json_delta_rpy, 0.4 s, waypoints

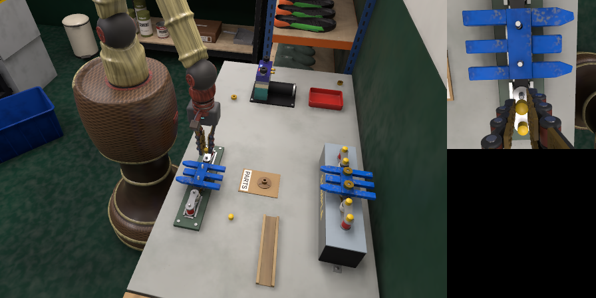R 392 -274 898, 0 0 -100, -100 7 0, 14. Base. Camera 562 -970 1623, -11 69 -72, 99 16 0

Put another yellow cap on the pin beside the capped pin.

{"arm": {"position": {"x": -0.1, "y": -4.1, "z": -19.6}, "rotation": {"roll": -0.1, "pitch": -0.1, "yaw": 0.0}, "grip": 0.00}, "base": {"forward": 0.1, "left": 0.1, "turn_left": 0.0}}
